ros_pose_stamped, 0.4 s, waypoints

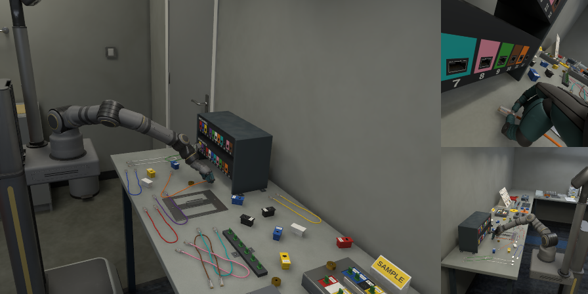R 599 -301 10, 34 4 -94, 26 -96 5, 2, tips 16 28 91, 15 48 91, 6 38 53. Base. Camera 16 -1530 706, 42 83 -36, 90 -44 5
pose: {position: {x: 0.5995, y: -0.3008, z: 0.0101}, orientation: {x: 0.976, y: 0.133, z: 0.175, w: 0.003}}
gripper: {position: 0.0020}
thumb: {thumb_x: 0.0159, thumb_y: 0.0284, thumb_z: 0.0908}
index: {index_x: 0.0154, index_y: 0.0478, index_z: 0.0915}
middle: {middle_x: 0.0056, middle_y: 0.0382, middle_z: 0.0526}
base: {forward: 0.0000, left: 0.0000, turn_left: 0.000}

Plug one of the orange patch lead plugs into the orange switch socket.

pose: {position: {x: 0.6000, y: -0.3008, z: -0.0008}, orientation: {x: 0.976, y: 0.137, z: 0.172, w: 0.002}}
gripper: {position: 0.0000}
thumb: {thumb_x: 0.0159, thumb_y: 0.0354, thumb_z: 0.0878}
index: {index_x: 0.0164, index_y: 0.0408, index_z: 0.0875}
middle: {middle_x: 0.0056, middle_y: 0.0383, middle_z: 0.0526}
base: {forward: 0.0001, left: 0.0002, turn_left: 0.000}
